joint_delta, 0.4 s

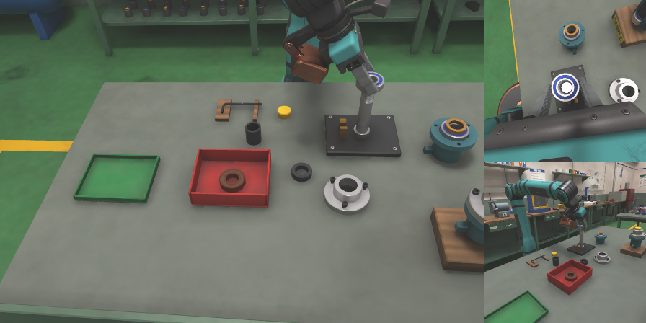R joints -3 -17 113 33 85 86, 475 146 155, -4 54 -84, 100 7 0, 51. Camera 1178 55 662, -67 -16 -73, -16 98 -7

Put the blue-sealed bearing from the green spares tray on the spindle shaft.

R500501516501486491490
